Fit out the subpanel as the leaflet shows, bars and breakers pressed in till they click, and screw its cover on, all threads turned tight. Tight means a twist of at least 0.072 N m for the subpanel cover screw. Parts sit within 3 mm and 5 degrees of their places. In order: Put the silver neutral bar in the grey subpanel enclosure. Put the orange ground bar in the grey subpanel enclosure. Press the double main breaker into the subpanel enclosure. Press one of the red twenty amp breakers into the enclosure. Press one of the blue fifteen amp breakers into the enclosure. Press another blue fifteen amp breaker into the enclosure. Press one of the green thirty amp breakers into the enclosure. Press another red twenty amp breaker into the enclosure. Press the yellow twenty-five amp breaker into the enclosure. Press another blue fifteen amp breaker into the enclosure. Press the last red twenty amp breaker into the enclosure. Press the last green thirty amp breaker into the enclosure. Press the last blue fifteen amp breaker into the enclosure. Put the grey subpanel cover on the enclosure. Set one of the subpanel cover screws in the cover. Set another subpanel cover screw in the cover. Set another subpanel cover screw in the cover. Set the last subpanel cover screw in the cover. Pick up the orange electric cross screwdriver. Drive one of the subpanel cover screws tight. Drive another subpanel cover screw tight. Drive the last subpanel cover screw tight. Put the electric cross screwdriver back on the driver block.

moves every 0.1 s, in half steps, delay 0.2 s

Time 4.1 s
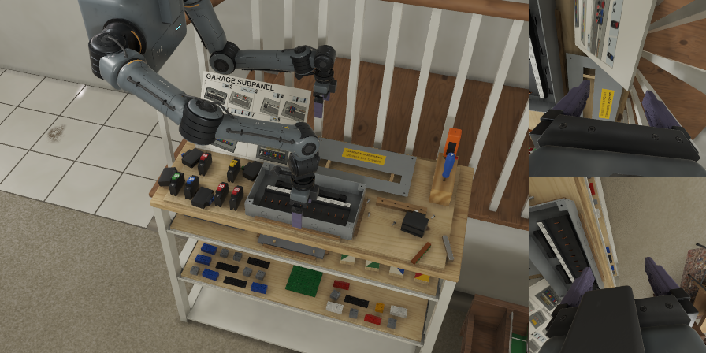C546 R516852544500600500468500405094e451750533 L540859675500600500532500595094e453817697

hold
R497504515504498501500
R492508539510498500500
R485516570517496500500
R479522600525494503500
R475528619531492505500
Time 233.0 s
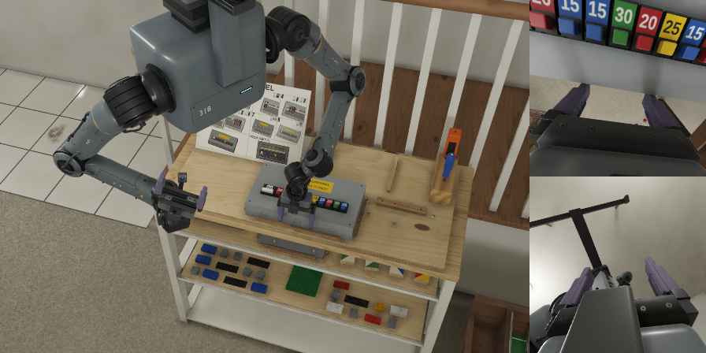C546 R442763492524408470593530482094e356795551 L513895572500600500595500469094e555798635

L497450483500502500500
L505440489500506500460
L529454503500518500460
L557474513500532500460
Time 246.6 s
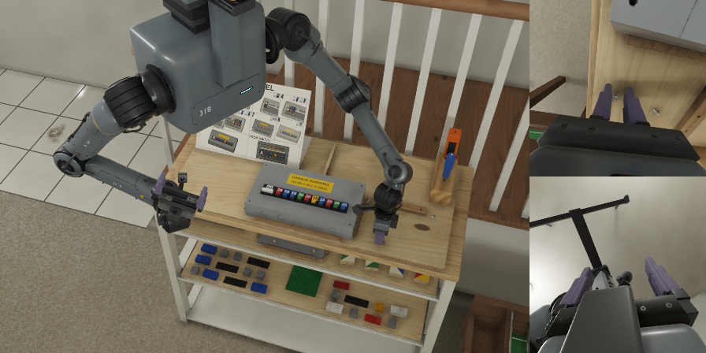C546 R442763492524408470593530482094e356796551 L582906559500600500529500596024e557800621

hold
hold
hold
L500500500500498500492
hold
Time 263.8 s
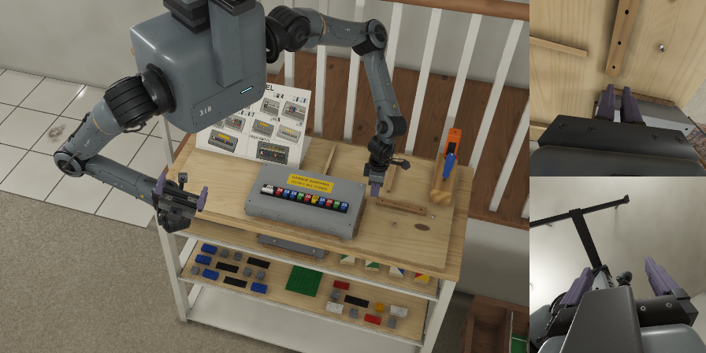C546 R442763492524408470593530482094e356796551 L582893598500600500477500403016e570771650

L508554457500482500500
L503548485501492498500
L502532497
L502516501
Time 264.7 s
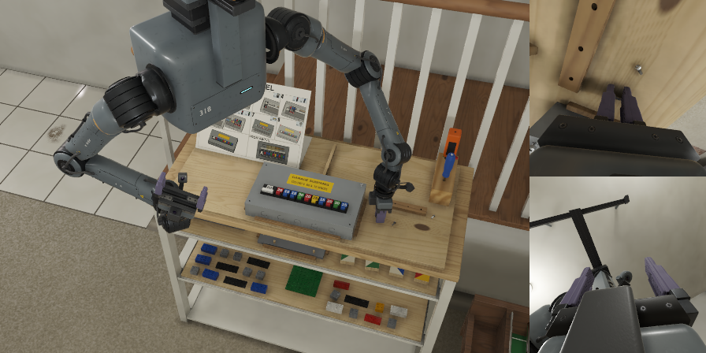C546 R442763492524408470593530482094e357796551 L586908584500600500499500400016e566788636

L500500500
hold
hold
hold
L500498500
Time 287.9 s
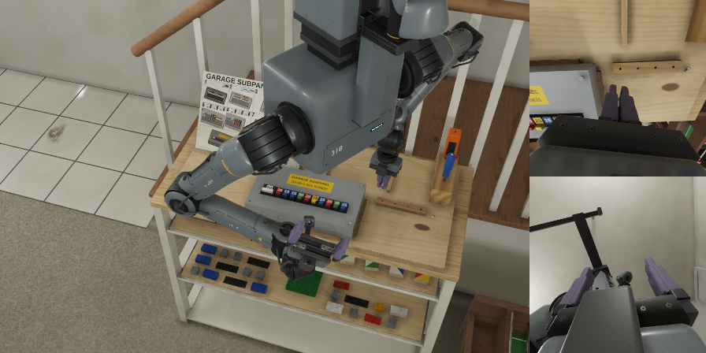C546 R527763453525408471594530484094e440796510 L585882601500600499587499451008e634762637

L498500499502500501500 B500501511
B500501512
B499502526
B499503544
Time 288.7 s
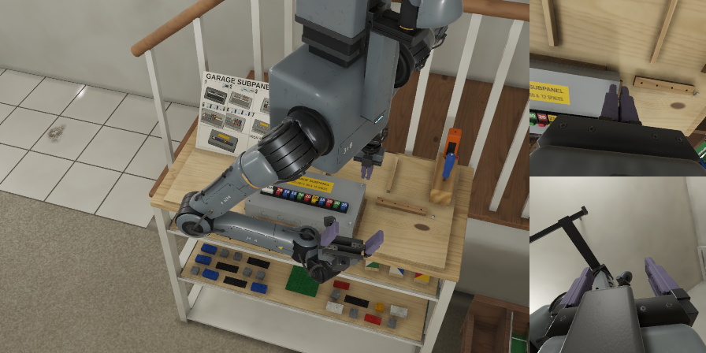C546 R545763455530408476595530502094e447796496 L573882611500600500595500469008e617762654

B499503551
B499502538
B499501522
B500501510
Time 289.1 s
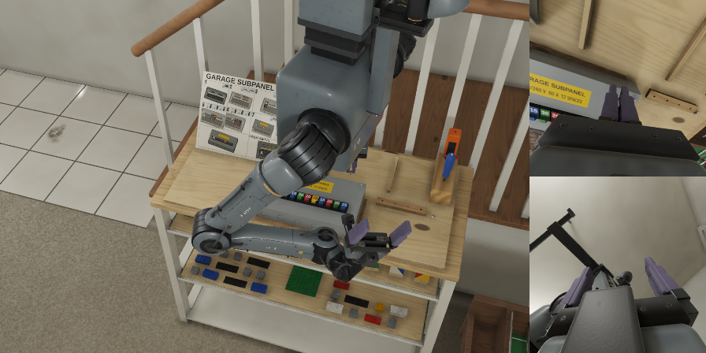C546 R561763460534408482593530520094e459796481 L560882618500600500599500487008e592762670

B500501514
B500502530
B500503547
B500504558
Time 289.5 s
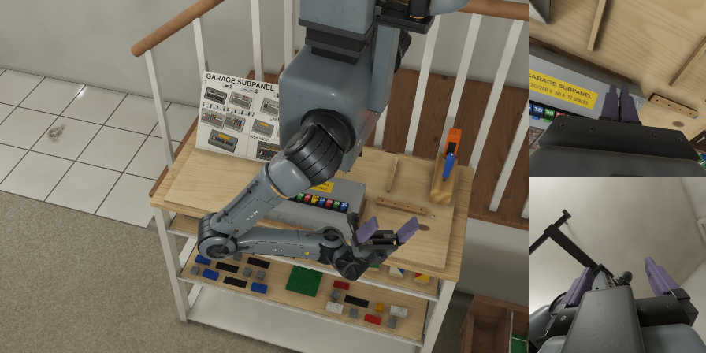C546 R565763461535408484592530524094e461796479 L557882620500600500600500492008e588762672

B500505564
B500505564
B500504559
B500503550
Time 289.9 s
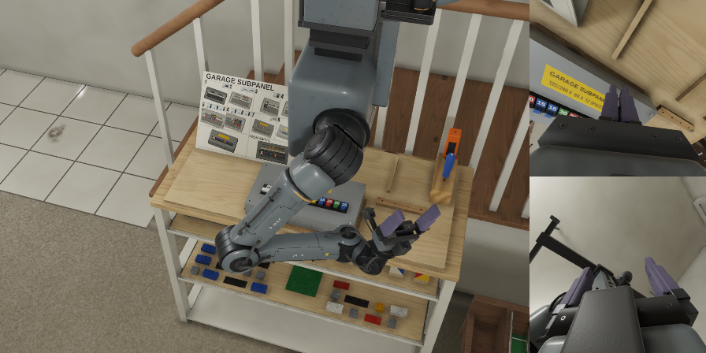C546 R582763471537408491586530542094e477796466 L542882624500600500599500512008e560762683

B500502535
B500501518
B500501509
B501501517
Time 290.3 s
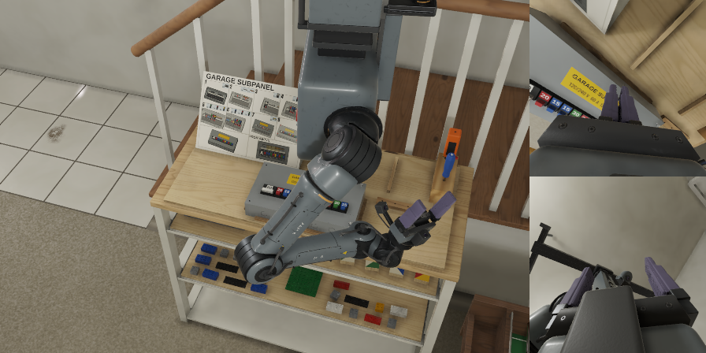C546 R590763477538408495580530552094e487796461 L533882625500600500597500523008e545762685

B501502534
B501503550
B501504560
B501504565
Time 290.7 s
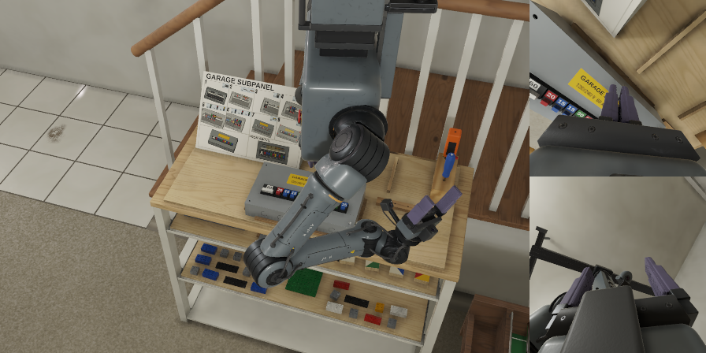C546 R597763484538408499575530559094e496796457 L526882625500600500595500533008e532762686

B501504564
B502504558
B502503547
B501502532
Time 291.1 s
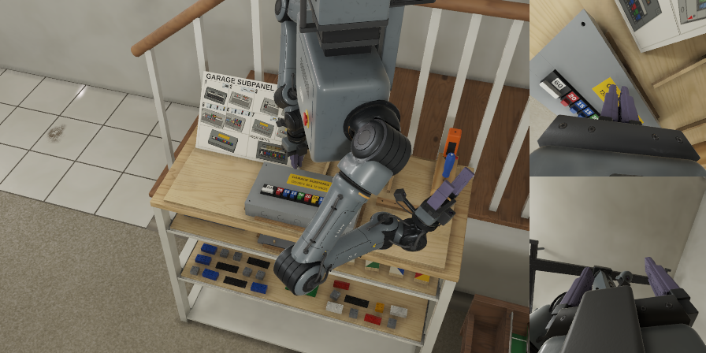C546 R608763498538408506562530572094e515796453 L512882623500600500587500550008e506762684

B500501514
hold
hold
hold
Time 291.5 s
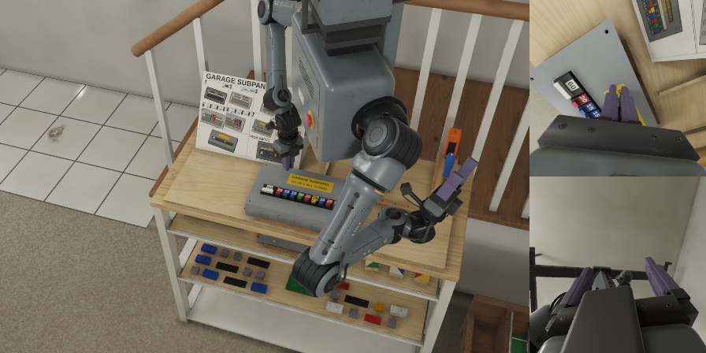C546 R611763503537408509558530576094e521796452 L507882622500600500583500555008e498762683

hold
L490500493493488503500
L480500486485474507500
L471500482478464511500
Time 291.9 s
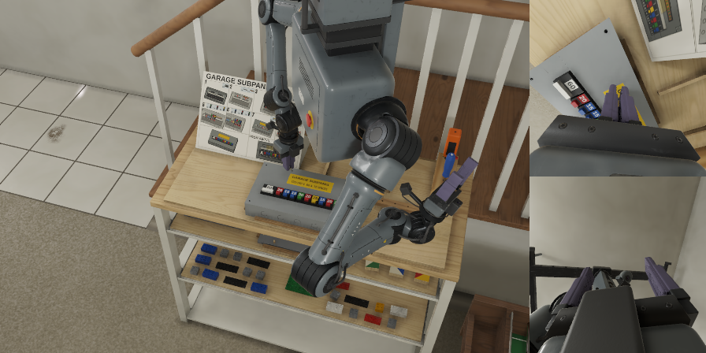C546 R611763503537408509558530576094e520796452 L507882622500600499583501556008e498762683

L464498478472456515500
L462496474470450515500
L462496474470450515500
L464498475470450515500
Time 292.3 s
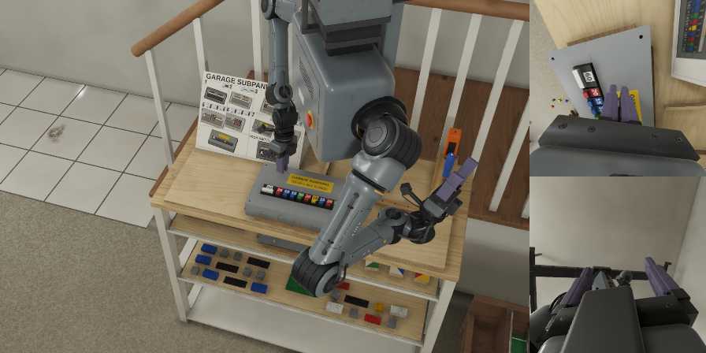C546 R611763503537408509558530576094e520796452 L500881617494597477558522579008e501758686

L467498474470450515500
L467496474470452515500
L467496474470452515500
L467496477470452518500
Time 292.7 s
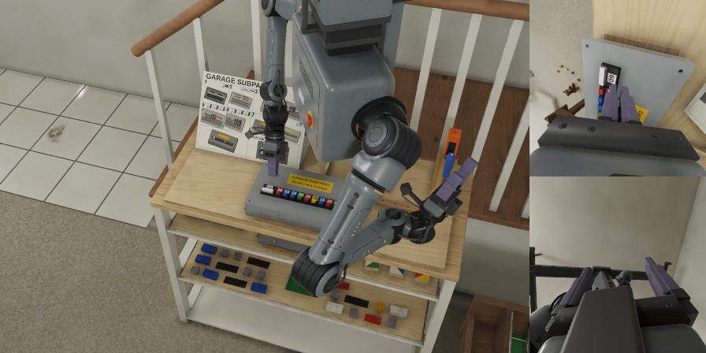C546 R611763503537408509558530576094e520796452 L492881611496589454522546586008e500757686

L467494477471452521500
L469494478473456528500
L469496478473460535500
L472496480474464538500
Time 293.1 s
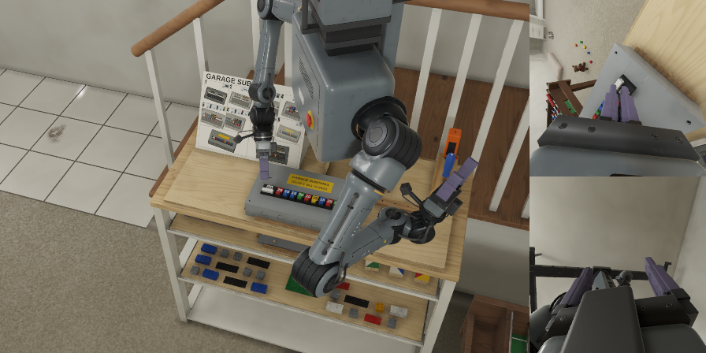C546 R611763503537408509558530576094e520796452 L485880606503576435482564575008e497759683

L473496483474468540500
L473496483475470543500
L473496483473470545500
L473494483473470545500
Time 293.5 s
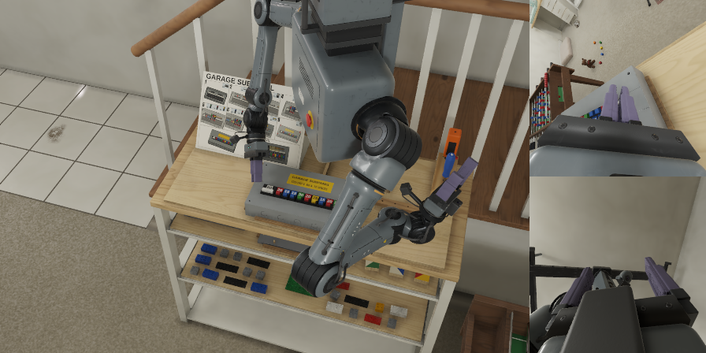C546 R611763503537408509558530576094e520796452 L479879602500562422445565552008e495763680

L474494482475470543500
L475494483475470543500
L475494483475470543500
L476496486475470543500
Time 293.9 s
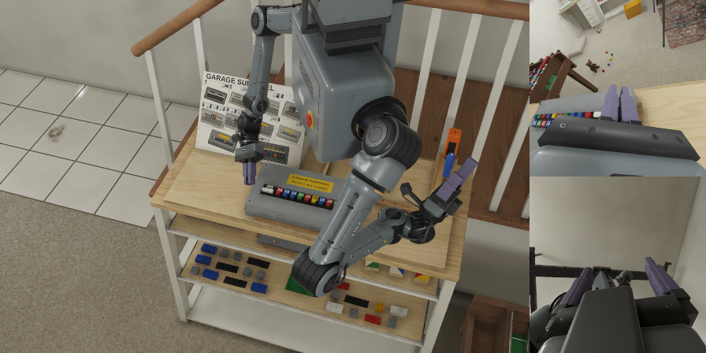C546 R611763503537408509558530576094e520796452 L473878598501547412419552527008e492768677

L476500486475470543500
L479508485475470543500
L479516485476472542500
L486522488481478533500
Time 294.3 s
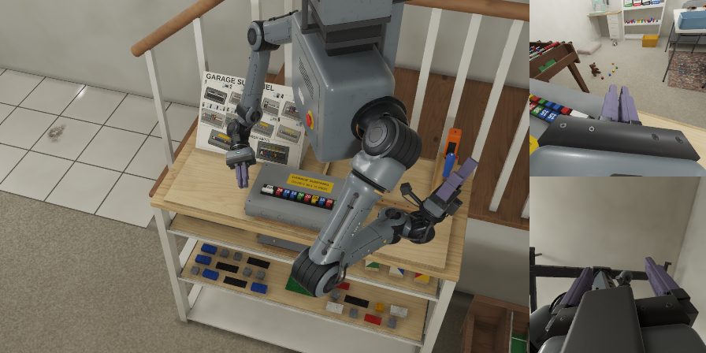C546 R611763503537408509558530576094e520796452 L468877595510530405403524497008e489777669

L491520491487484522500
L495512497494492513500
hold
hold
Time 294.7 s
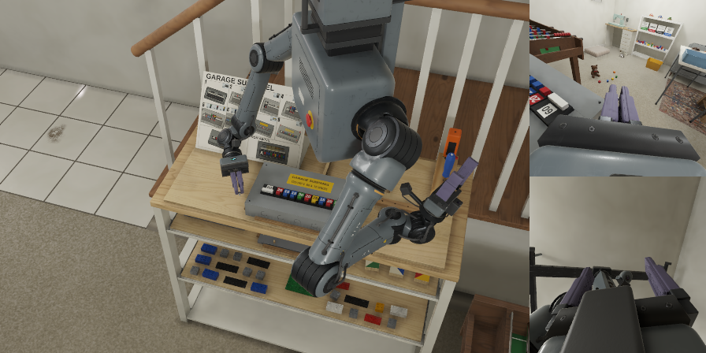C546 R611763503537408509558530576094e520796452 L465881593519521404402500480008e491790657

hold
hold
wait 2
L523504494
L544508489
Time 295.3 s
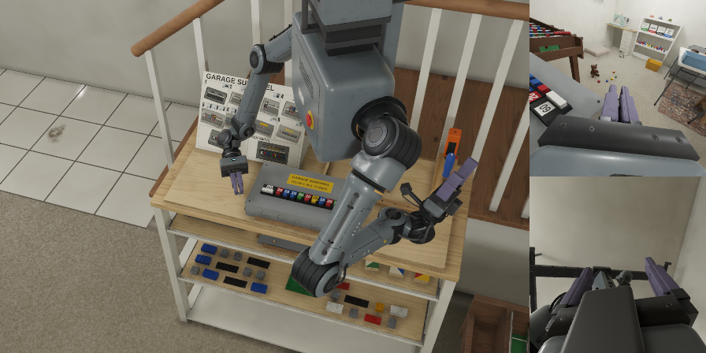C546 R611763503537408509558530576094e520796452 L465881593519521404402500480008e491790656

L543516491
L529518493
L515512496
hold
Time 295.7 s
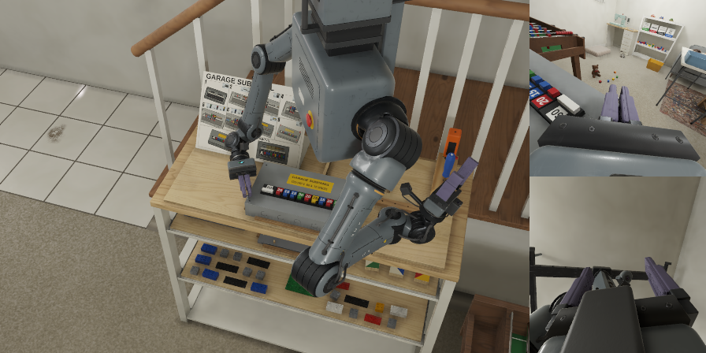C546 R611763503537408509558530576094e520796452 L473884591519521404402500480008e492791657

hold
hold
L500502500
L499504502
L498504499
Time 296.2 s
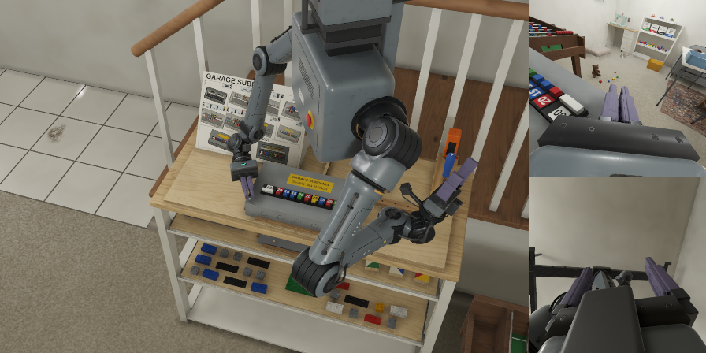C546 R611763503537408509558530576094e520796452 L474885591519521404402500480008e493792656

L498504499
L500504500
L502504501
hold
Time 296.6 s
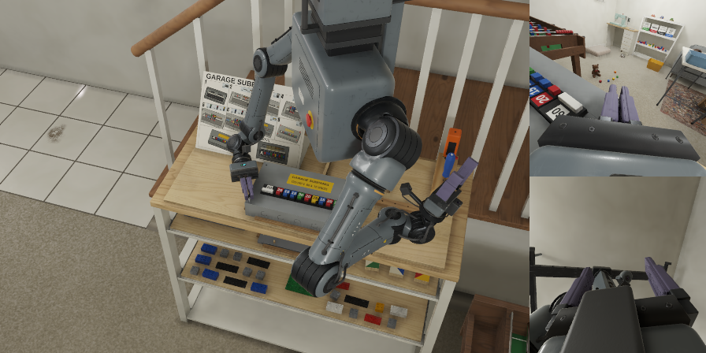C546 R611763503537408509558530576094e520796452 L474886591519521404402500480008e494793655

L500502500
hold
hold
hold
L500504500
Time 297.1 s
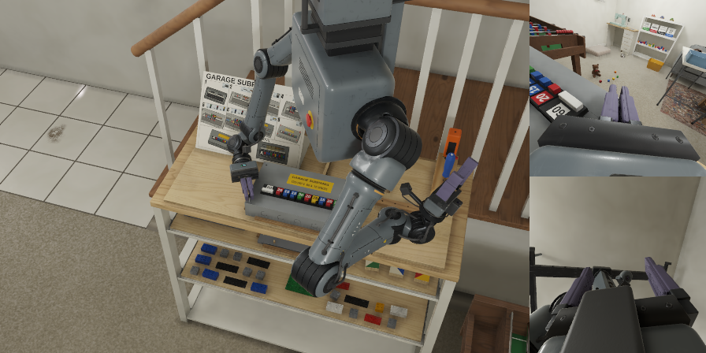C546 R611763503537408509558530576094e520796452 L474886591519521404402500480008e494794655

L500508500
L500506500
hold
hold
L500500500500500500512
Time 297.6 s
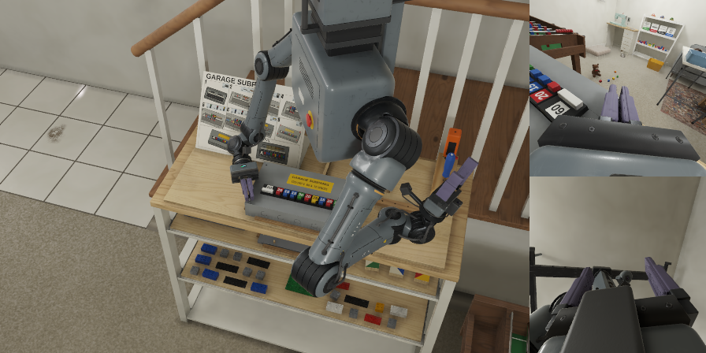C546 R611763503537408509558530576094e520796452 L474888591519521404402500480008e495795654

hold
hold
hold
hold
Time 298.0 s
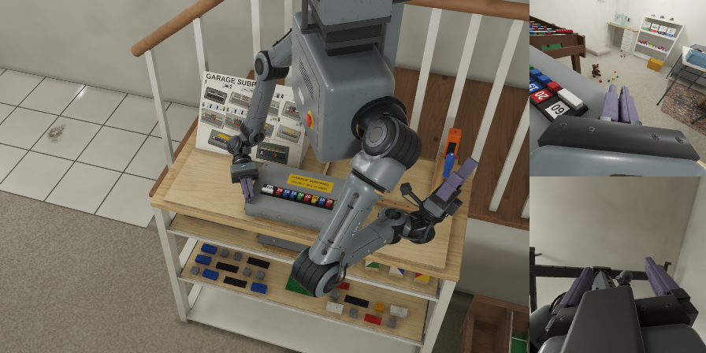C546 R611763503537408509558530576094e520796452 L474888591519521404402500480015e495795654

hold
L500486500
L500462500
L509450501501502498504
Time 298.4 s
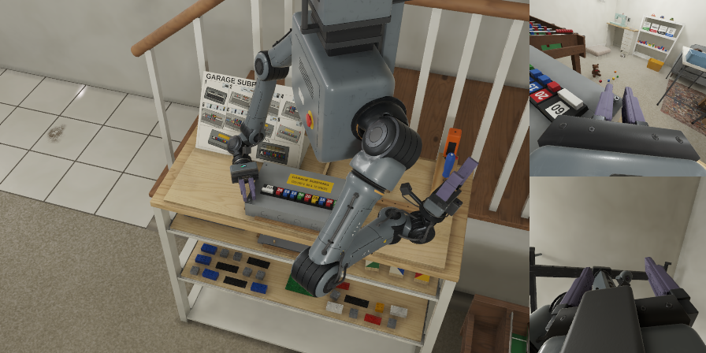C546 R611763503537408509558530576094e520796452 L474886591519521404402500480020e494794655

L530452499505506496500e481434555
L562468495510514492500
L589488494514520490500
L608500493516524487500
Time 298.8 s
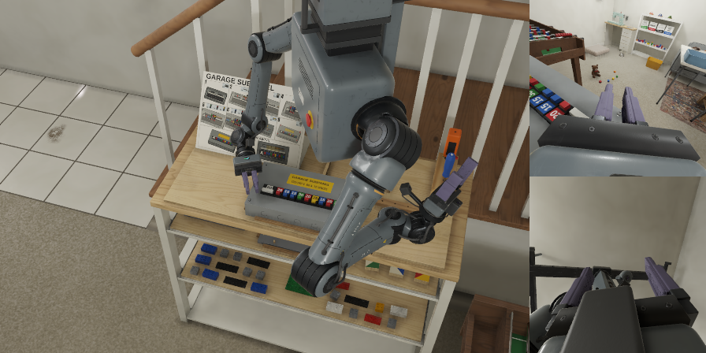C546 R611763503537408509558530576094e520796452 L481877590514525404401503486024e490780666

L613504492519526487500
L617504494519526487500
L619504493519526487500
L619504493519526487500
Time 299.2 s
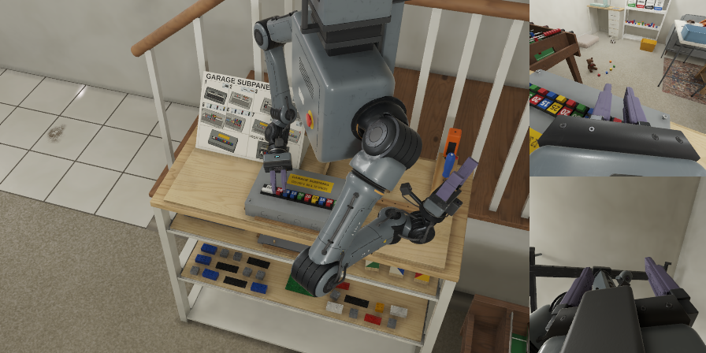C546 R611763503537408509558530576094e520796452 L502877589501536407401512504024e495777672

L618504495521526488500
L617504494521528488500
L619504493519528487500
L621506495521526488500
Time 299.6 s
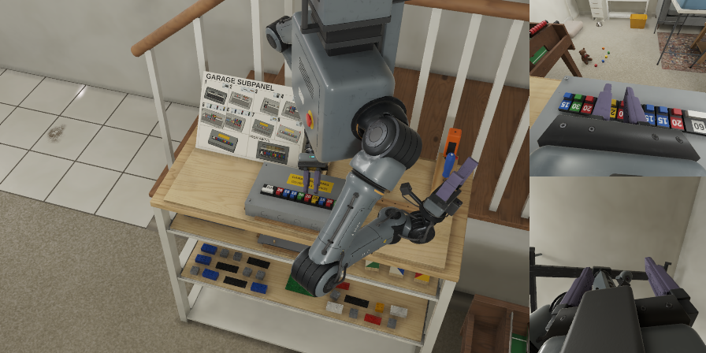C546 R611763503537408509558530576094e520796452 L529878588487551415405519526024e504780676

L620506496525524486500e582546484
L620504496527524482500
L622506497528522481500
L624506497531522480500
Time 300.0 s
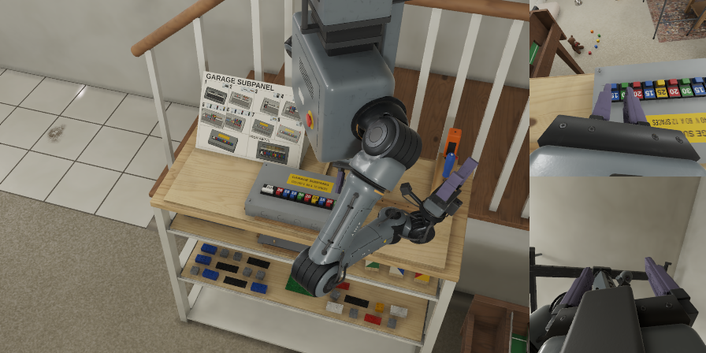C546 R611763503537408508558530576094e520796452 L559879587477569431417523551024e525792672

L624506497534522480500
L626504498534520480500
L625504500534520480500
L625504500533522477500
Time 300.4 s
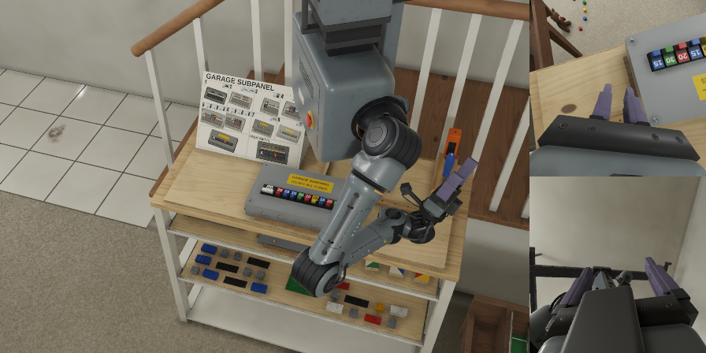C546 R611763503537408508558530576094e520796452 L583881587479585451428521567024e541798666

L626502498533522477500
L625506500534520480500
L625514500534520480500
L609534498528518481500
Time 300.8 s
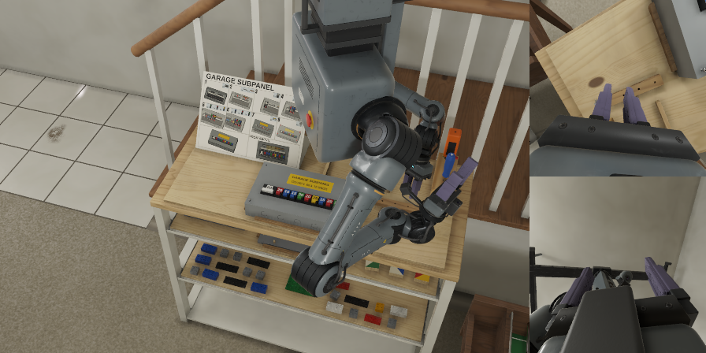C546 R611763503537408508558530576094e520796452 L611881587488597477443512581024e565800654

L582564499522514486500e556490441
L550576501514508490500e534496451
L528566502507504493500
L509546501503502495500
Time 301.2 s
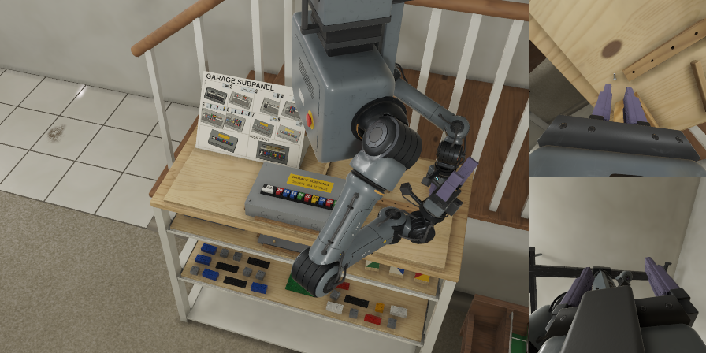C546 R611763503537408508558530576094e520796452 L634893587499600498455501589024e584798637

L500522500
hold
hold
hold
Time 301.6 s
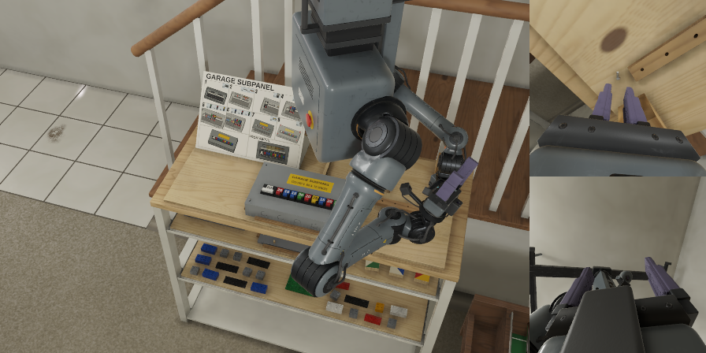C546 R611763503537408509558530576094e520796452 L636899587501600500456500590024e585798634

hold
hold
hold
L498518499
L500534497
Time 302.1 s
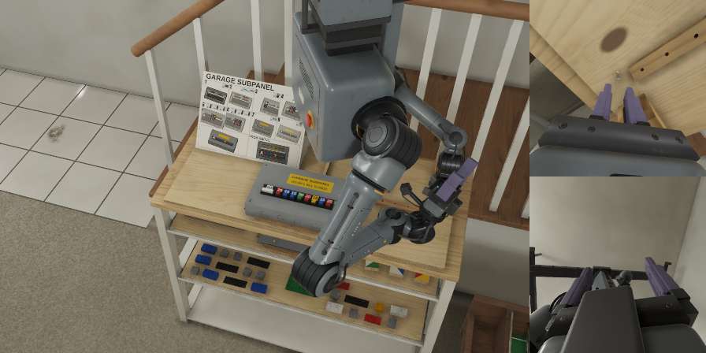C546 R611763503537408509558530576094e520796452 L635899587501600500456500590024e584798634

L498536496500502503500
L500532497
L501520498
L498510499
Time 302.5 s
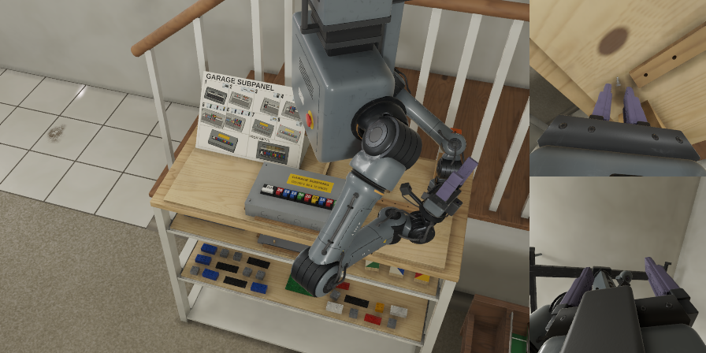C546 R611763503537408509558530576094e520796452 L635906587499600500456500590024e585799629

L498504499
hold
L500500500
hold
